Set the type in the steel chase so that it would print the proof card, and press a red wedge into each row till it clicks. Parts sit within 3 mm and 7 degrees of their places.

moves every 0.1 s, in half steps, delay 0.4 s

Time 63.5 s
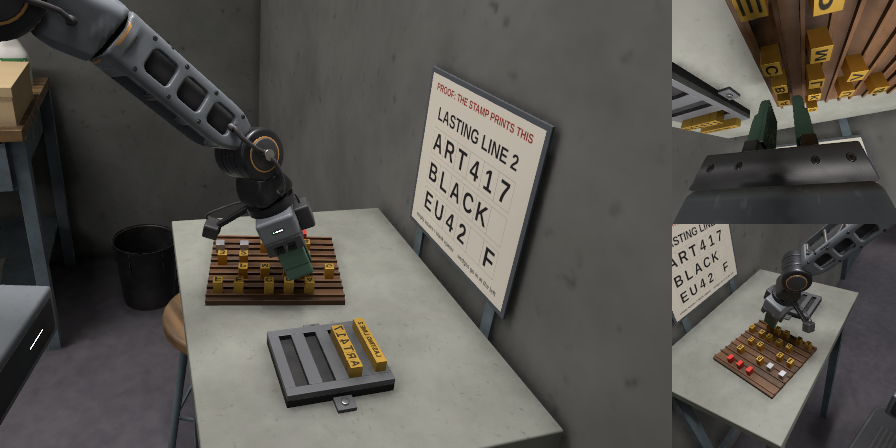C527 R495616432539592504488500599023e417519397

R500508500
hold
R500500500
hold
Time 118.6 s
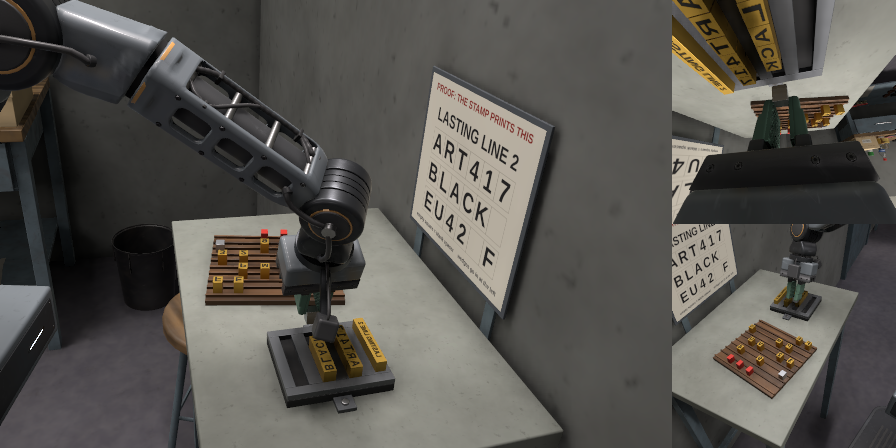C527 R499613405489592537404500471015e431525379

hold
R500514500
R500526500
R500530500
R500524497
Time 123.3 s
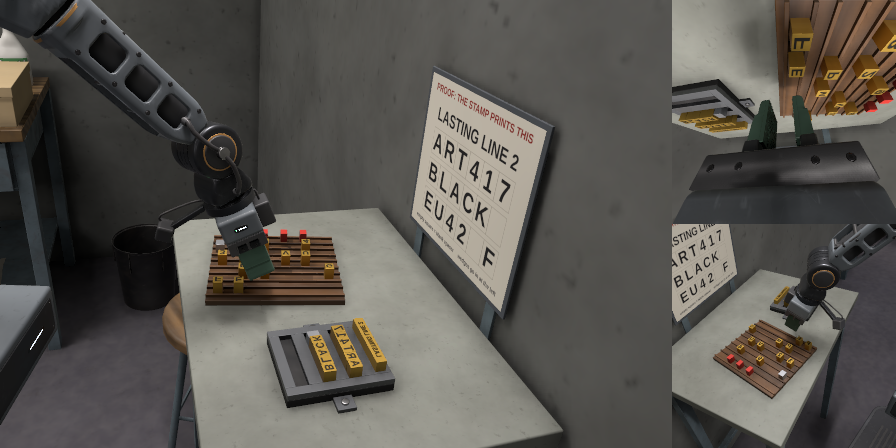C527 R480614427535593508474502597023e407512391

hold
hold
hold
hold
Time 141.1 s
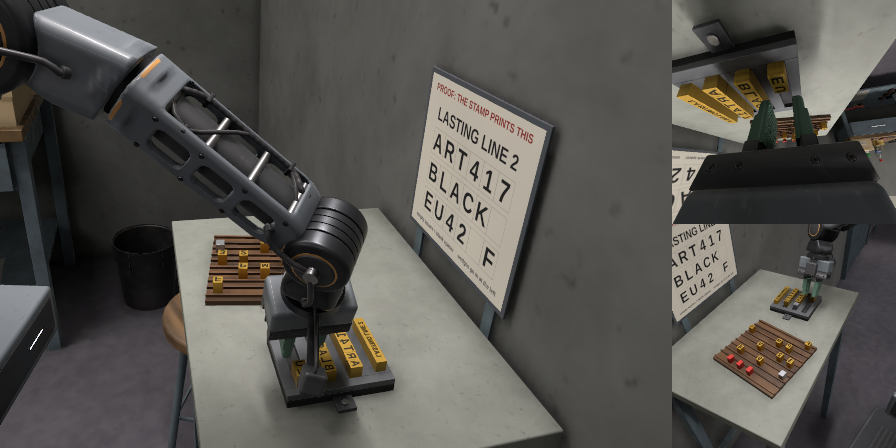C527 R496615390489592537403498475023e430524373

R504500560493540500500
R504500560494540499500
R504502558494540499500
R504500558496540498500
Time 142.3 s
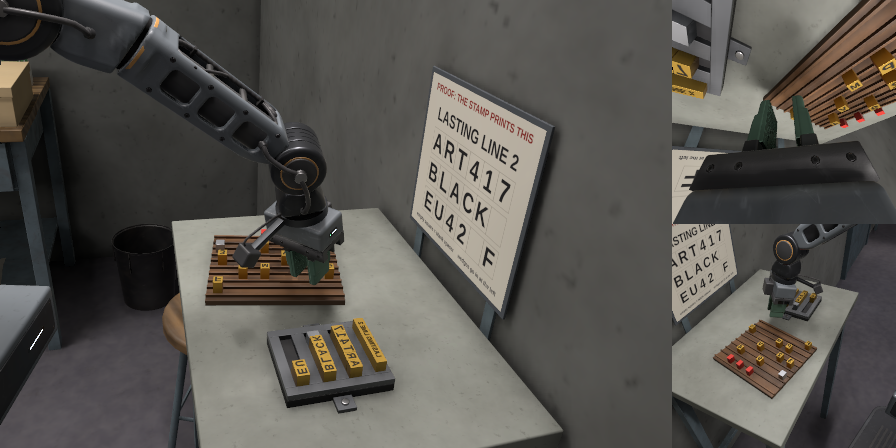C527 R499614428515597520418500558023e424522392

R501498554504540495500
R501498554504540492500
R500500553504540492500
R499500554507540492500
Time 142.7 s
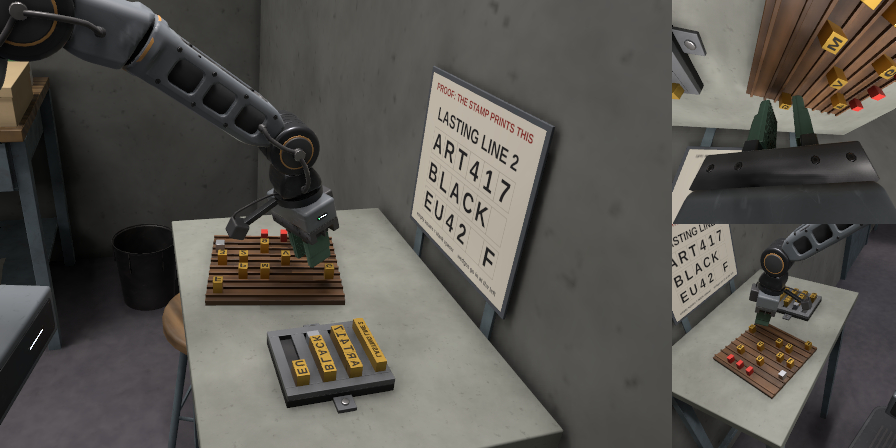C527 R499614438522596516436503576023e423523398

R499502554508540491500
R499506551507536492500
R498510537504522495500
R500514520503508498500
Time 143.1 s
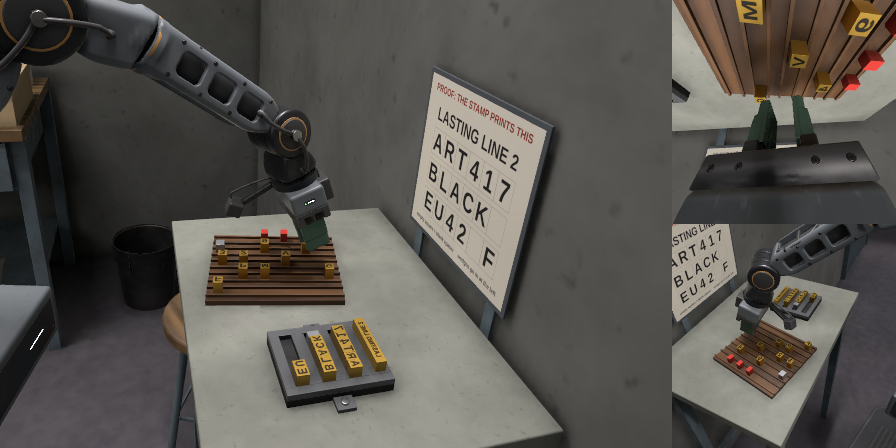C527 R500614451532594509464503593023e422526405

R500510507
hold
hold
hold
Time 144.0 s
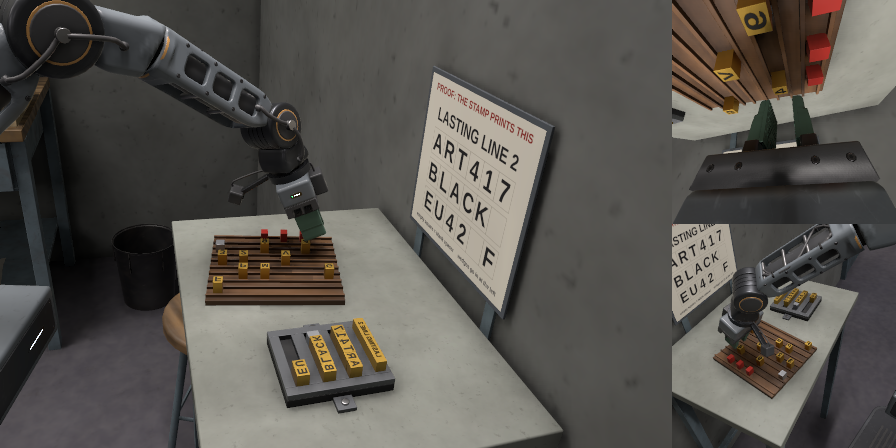C527 R500616463539592505488500599023e423530412

R499508498
hold
hold
hold
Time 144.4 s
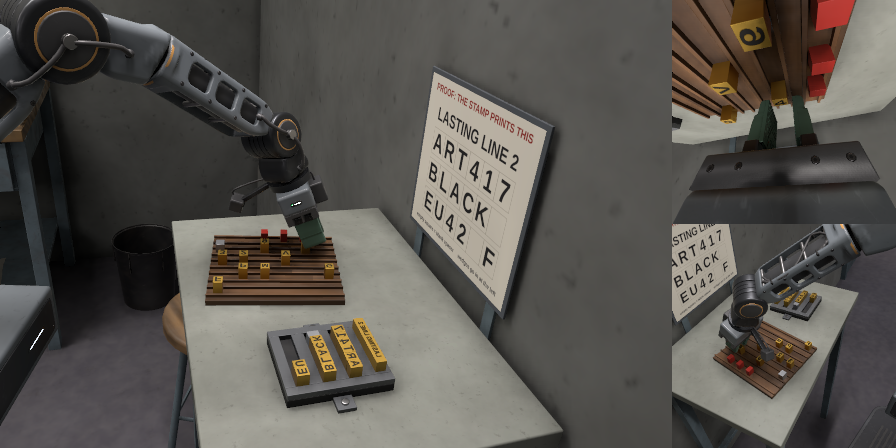C527 R500620463539592505488500599023e424532413

R500500500500500500477
hold
hold
hold
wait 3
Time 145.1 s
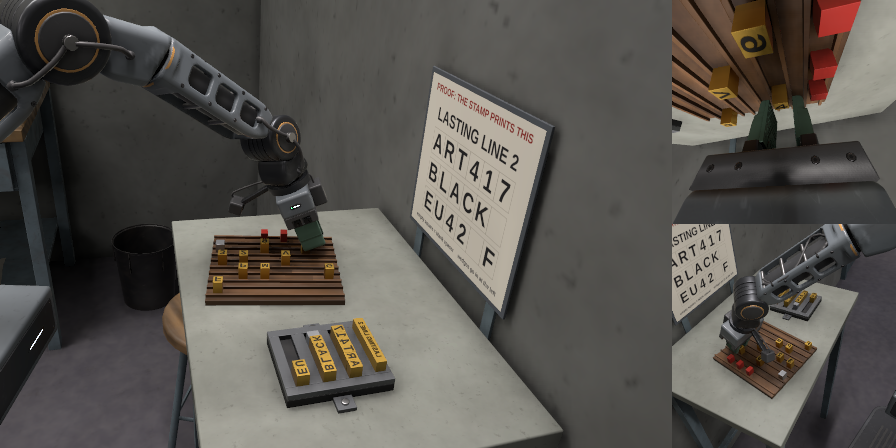C527 R500621463539592505487500599023e424532413

hold
R500482500
R500464497498498501500
R500452490497484502500
R500458477495470506500
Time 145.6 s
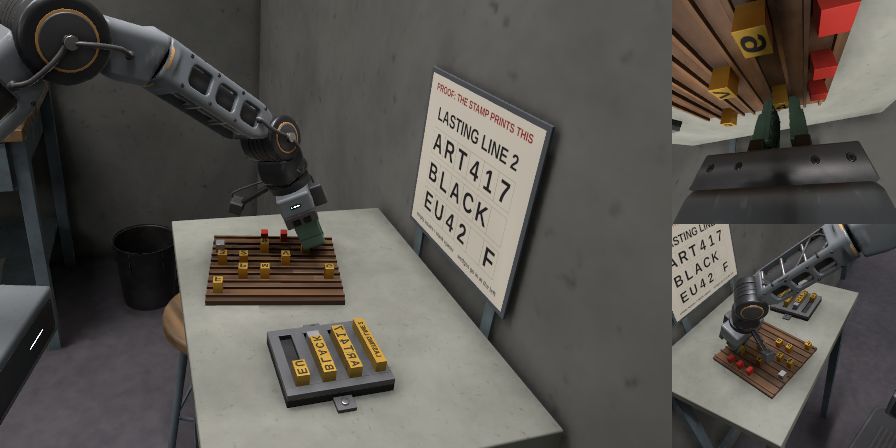C527 R500621463539592505487500599015e424532413

R501470462495464509500
R499484453495462509500
R497494447493460508500
R499498446495460506500
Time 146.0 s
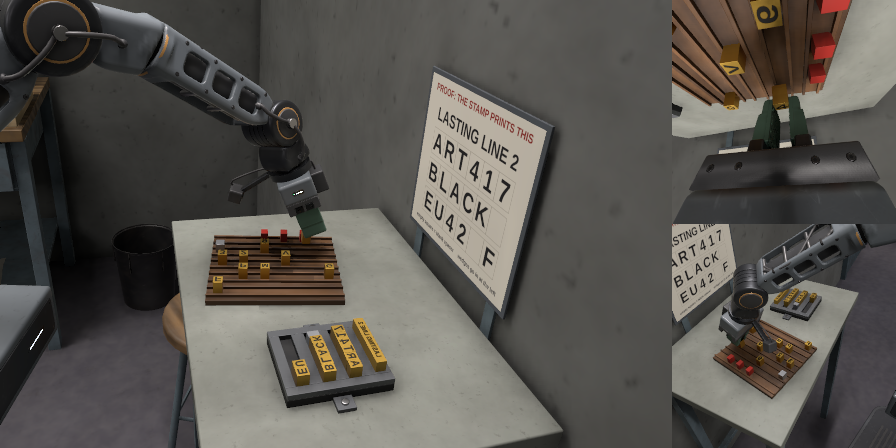C527 R500614461537593507480501598015e423530411

R499502446496460505500
R499502446496460505500
R497500444496460505500
R497500444499460506500
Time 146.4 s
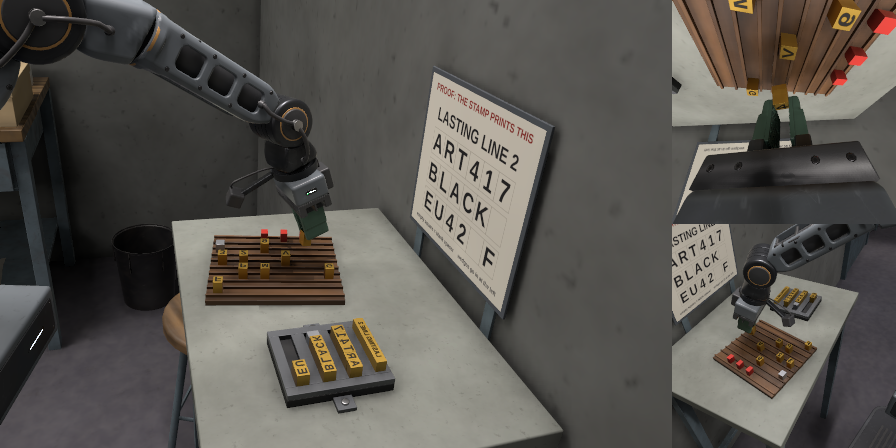C527 R499611451529595512453503588015e422525404

R496502442499460506500
R495500444500460503500
R495500444501460502500
R496500442501460502500
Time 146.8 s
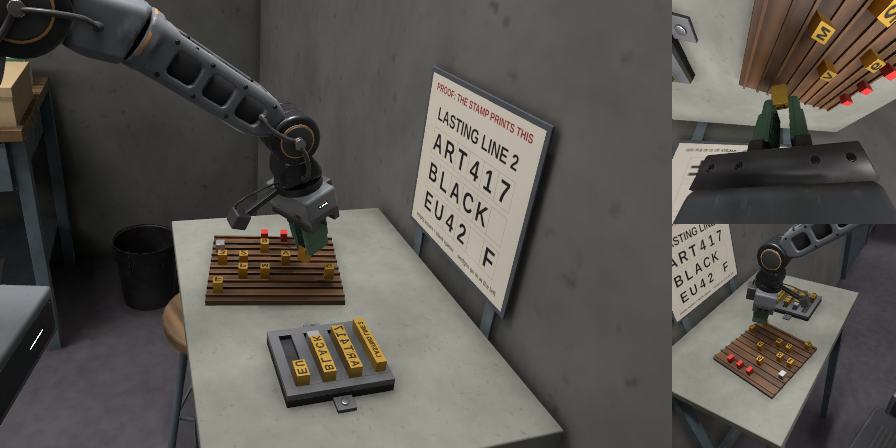C527 R499611441522596517432502574015e422522398

R496500442502460503500
R496498442504460502500
R495498441504460499500
R495500441504460499500
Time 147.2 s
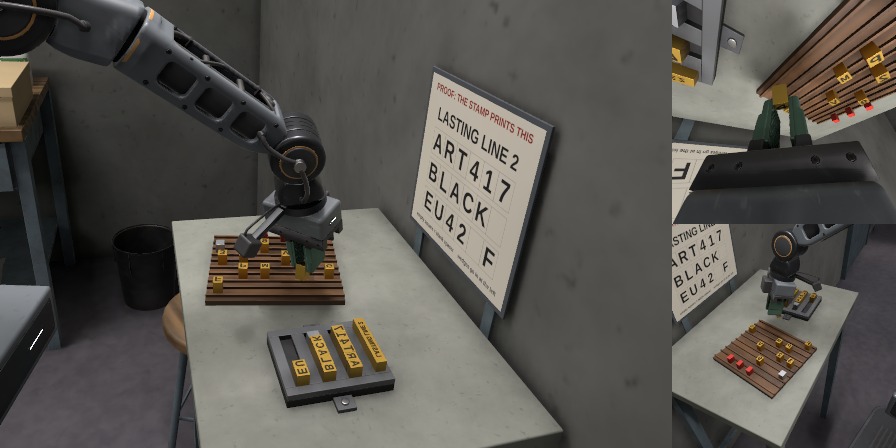C527 R498611427512597523412499548015e423521391

R495500441506460501500
R495500441507460500500
R494500439509460498500
R494500439509460498500
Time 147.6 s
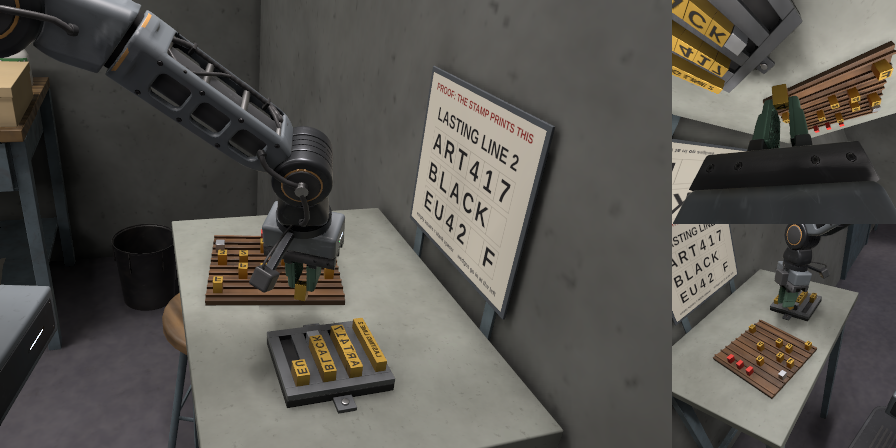C527 R497611415504596529402498520015e424520385

R495504438509460498500
R496508442509464498500
R497514460506478498500
R499516478
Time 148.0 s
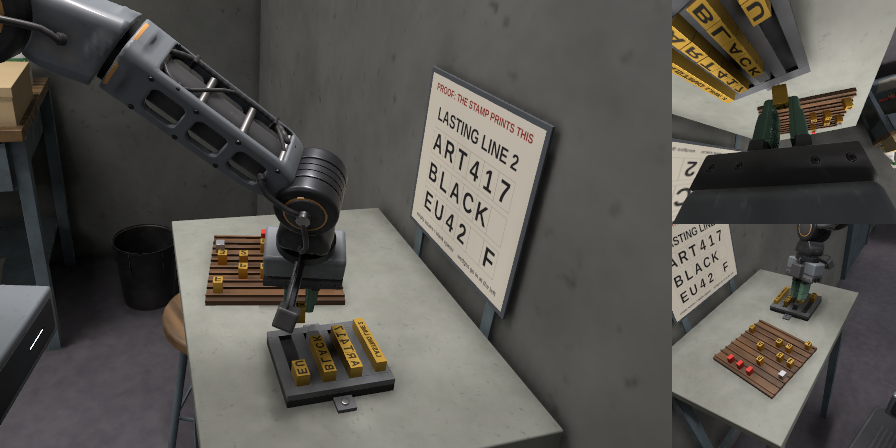C527 R496611404496594534400498495015e425520379

hold
R500504497
R500500500
hold
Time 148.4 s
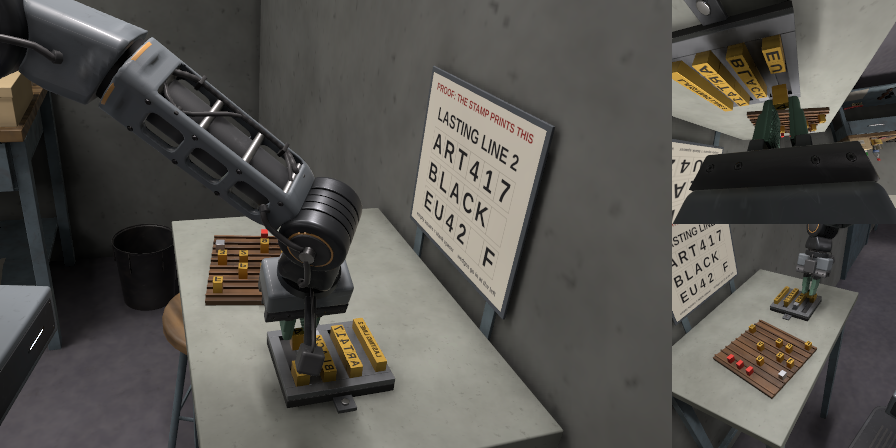C527 R495613392488592538404500471015e428522374

hold
R500512500500498503500
R502526499
R502530499500500503500
R500524497
R500518497
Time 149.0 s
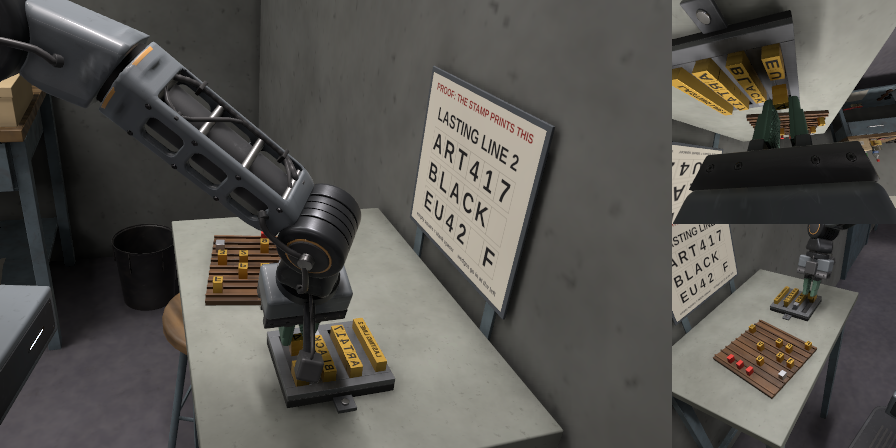C527 R495614391488592537404500471015e428523374

R502514496
hold
hold
hold
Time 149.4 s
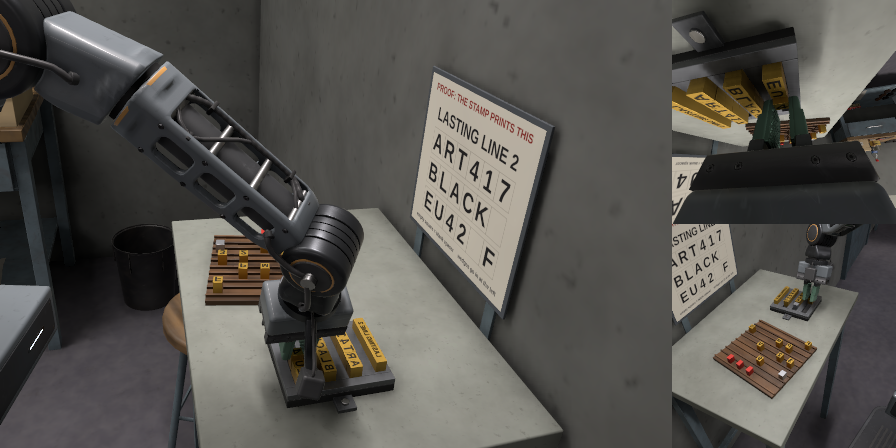C527 R495619391487592537405498470015e431525374

R500504500500500500510
R500504500500500500508
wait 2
R500500500
hold
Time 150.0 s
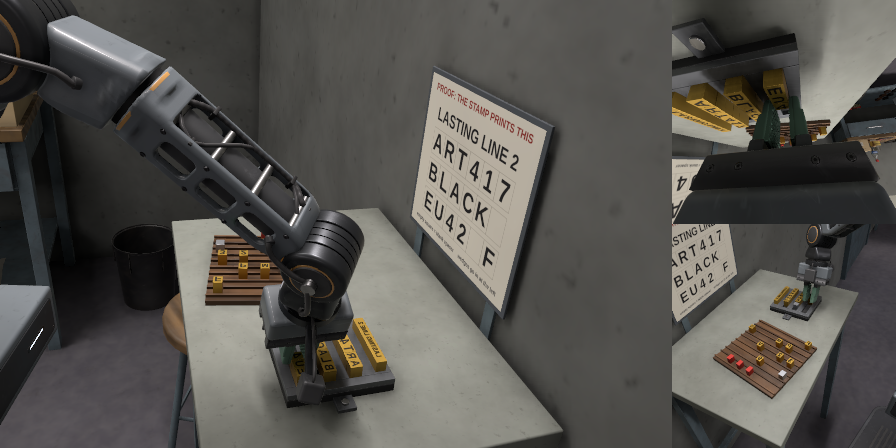C527 R495620391487592537405498470015e432526373

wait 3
R500480503
R497462510497502500500
R491462525494516499500
R489476539491530502500
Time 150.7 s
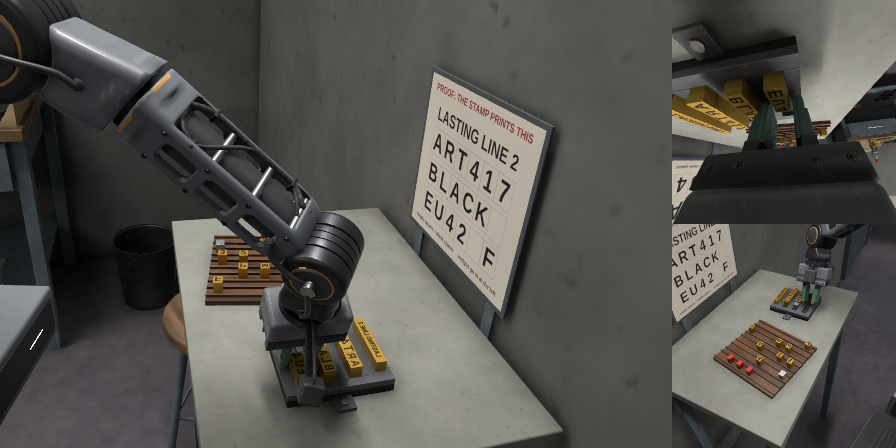C527 R495621391487592537405498470023e432526373

R487488545490538503500
R487496548490538503500
R487498548491538502500
R488498547493540500500
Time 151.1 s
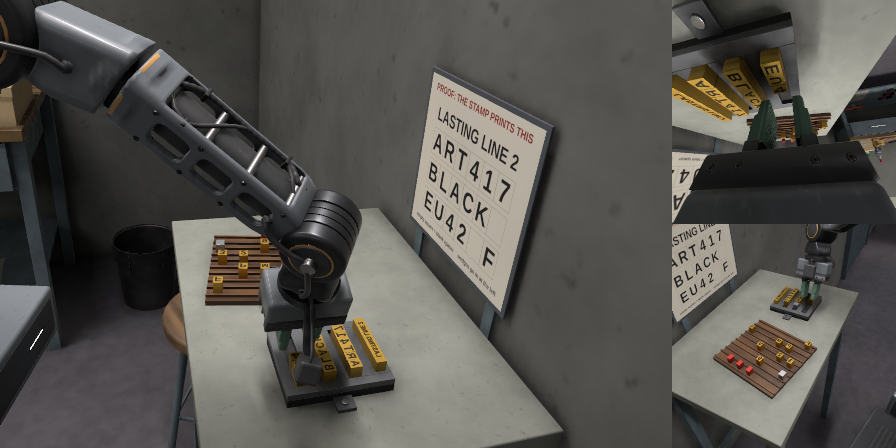C527 R494615393489593536403498475023e429523375

R488500547494540499500
R487500548494540499500
R485500547494540499500
R487500545494540499500
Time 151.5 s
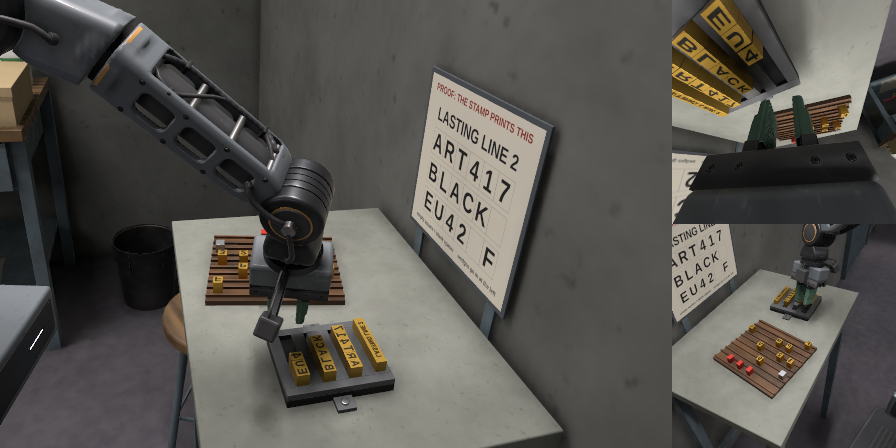C527 R492614402495595531400495499023e423519380

R486500544496540498500
R487500543498540497500
R486500544498540497500
R486500544499540496500
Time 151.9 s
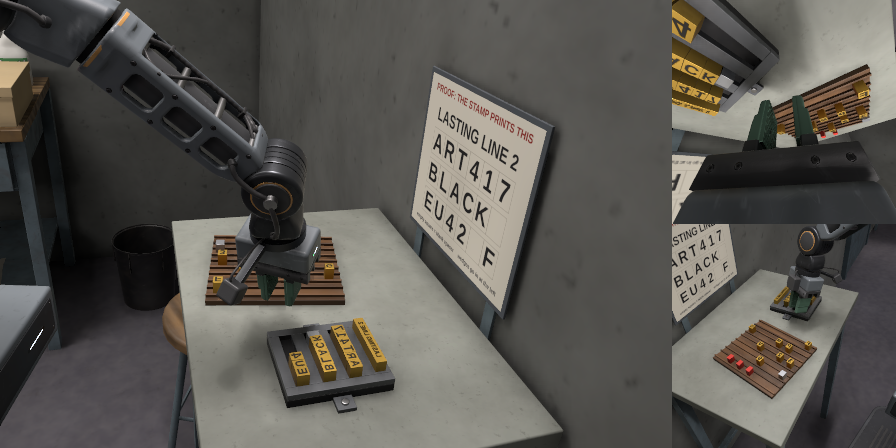C527 R489614413506596526405497532023e419516384

R486498544500540497500
R485498542502540496500
R485498542501540494500
R485498542502540493500
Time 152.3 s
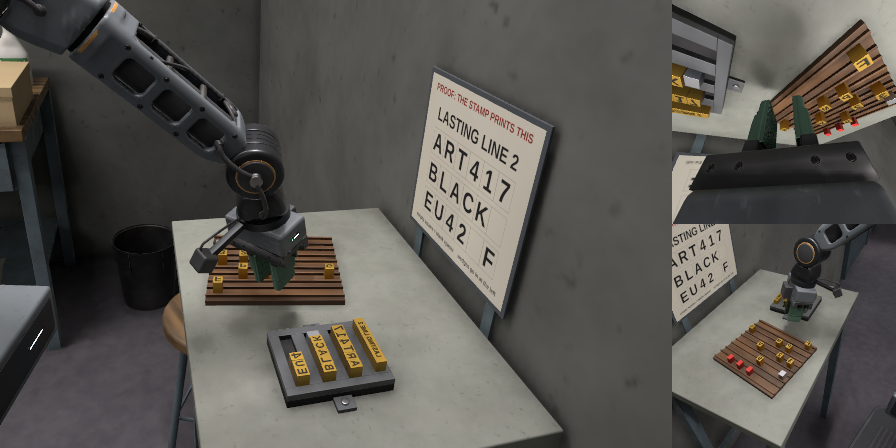C527 R486614423514597520418500558023e415515388

R485498542505540494500
R483500541505540494500
R483500541505540494500
R482500542507540492500
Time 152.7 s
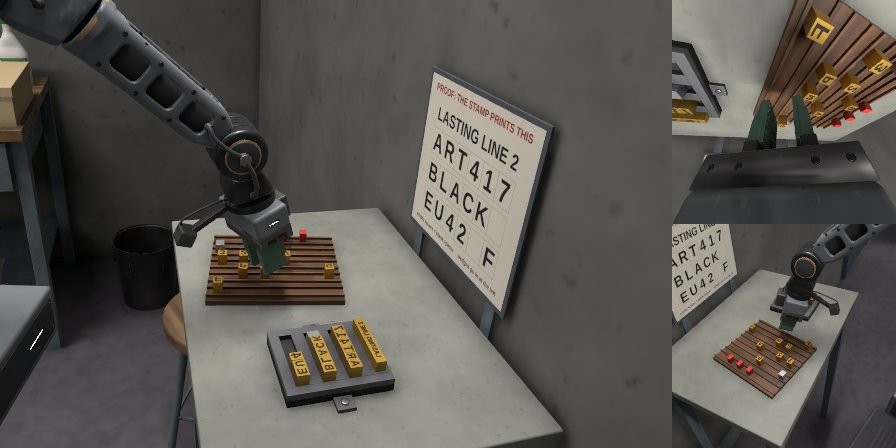C527 R483614432523596515439503579023e412514392

R482502542507540492500
R482506539507536492500
R488510530505524494500
R492514516
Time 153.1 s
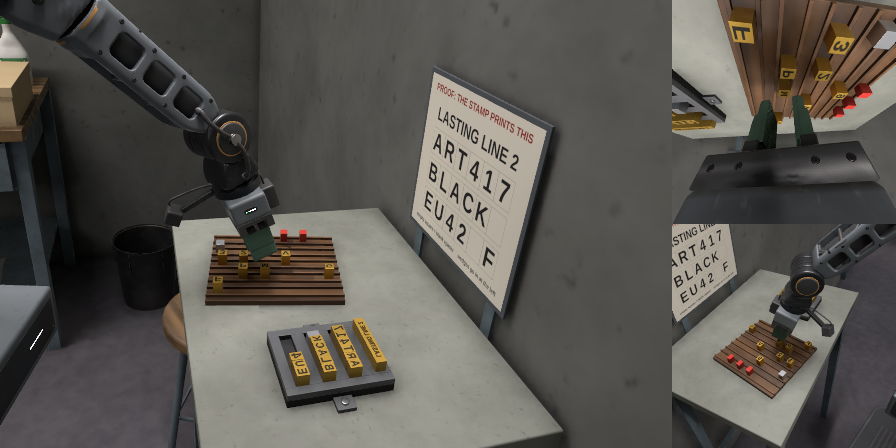C527 R480613440531595510460503592023e409514397

R498510507
R498504501
hold
hold
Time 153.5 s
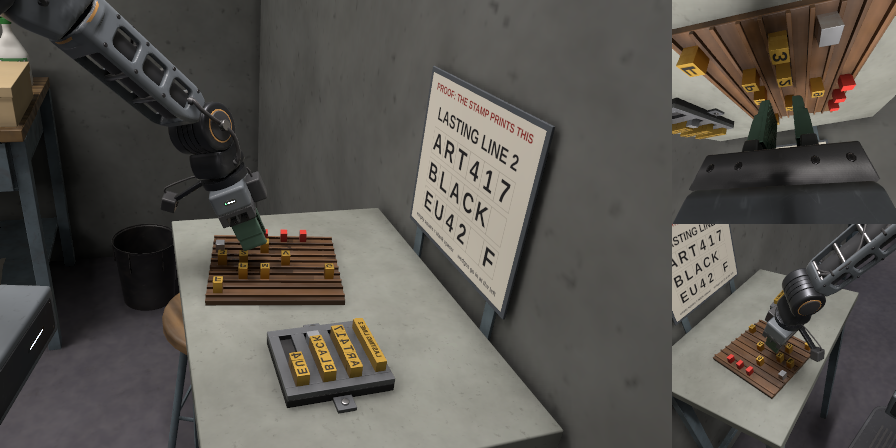C527 R476614448538592505486500599023e408515402

hold
R499512498
R497524500
R497526500
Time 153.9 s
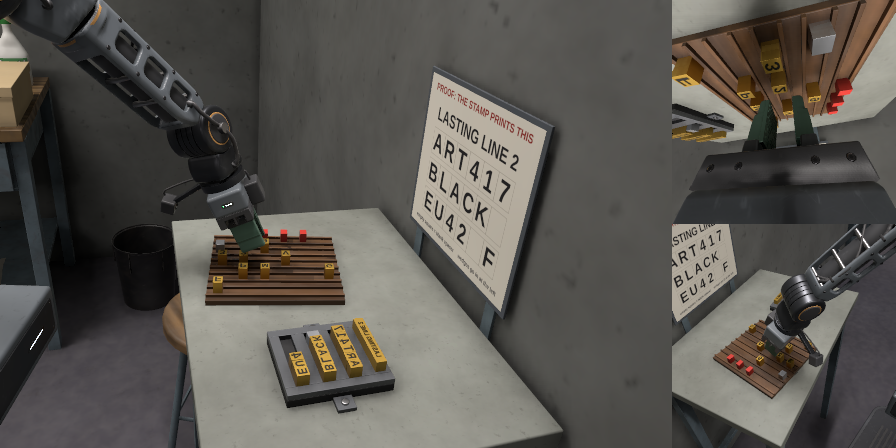C527 R475616449539592505488500599023e408516402

R498518501
R500510500
hold
hold
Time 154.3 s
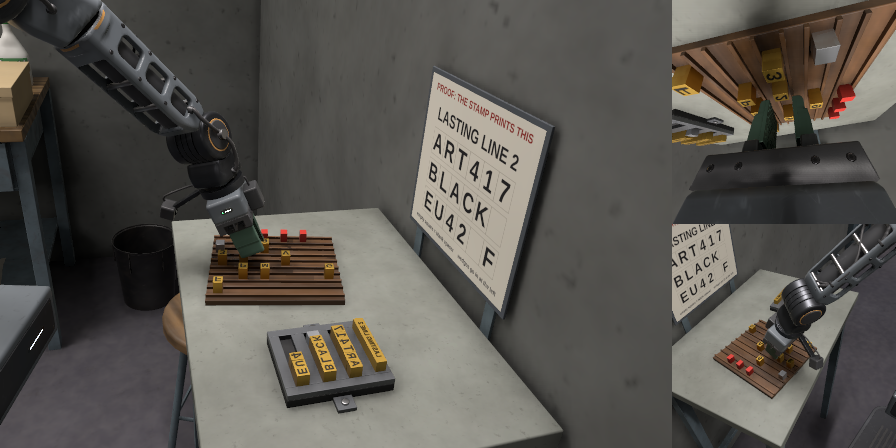C527 R475619449539592505488500599023e409517403

hold
R500500500500500500477
hold
hold
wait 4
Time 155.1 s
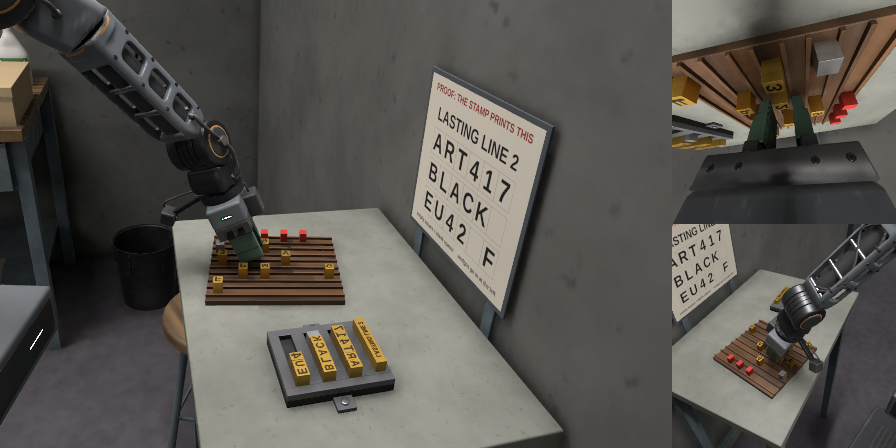C527 R475621449539592505488500599023e410518404

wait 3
R499480498
R500464497498498501500
R504456492498484504500
R507462487495470506500
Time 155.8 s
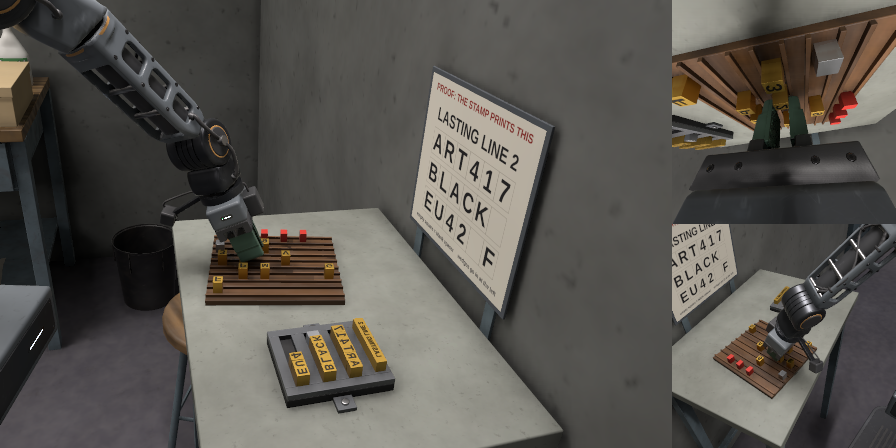C527 R475621449539592505488500599015e410518404

R512472476493462508500
R516482465493460508500
R518492461495460509500
R517496459495460506500
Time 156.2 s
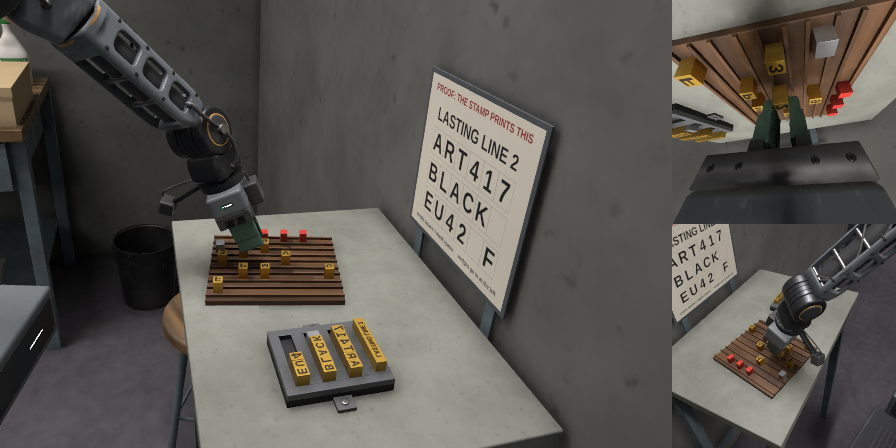C527 R475615449538592506483501599015e408515401

R517498459496460505500
R517500457496460505500
R517502457496460505500
R515502458498460504500
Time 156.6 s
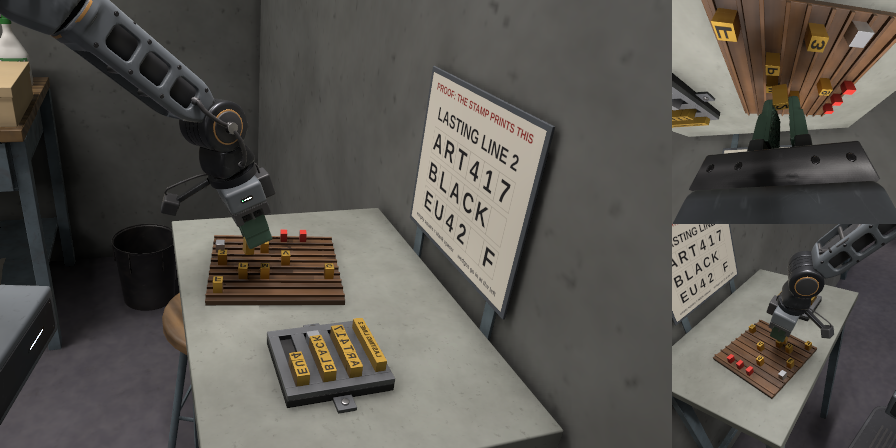C527 R478611442529595512457503590015e408514396

R515500458500460503500
R514500456500460503500
R514500456500460503500
R514500456502458503500
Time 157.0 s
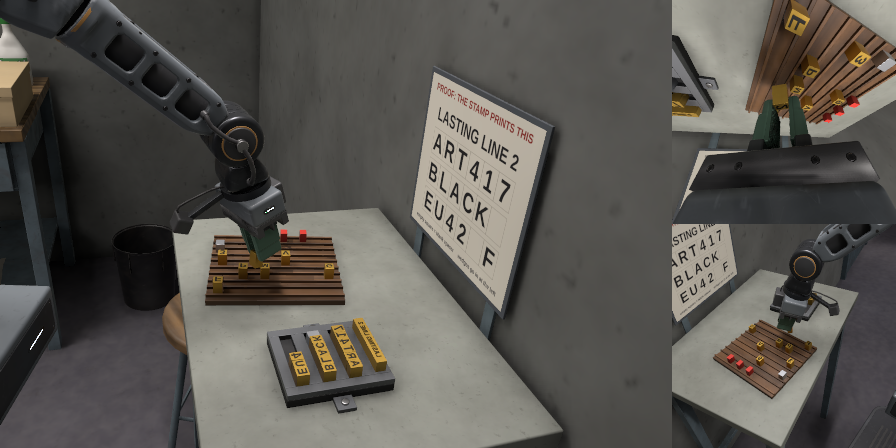C527 R482611433521596517433502574015e410514392

R516500455504458502500
R516500455503460500500
R513500455503460500500
R513500455506460501500
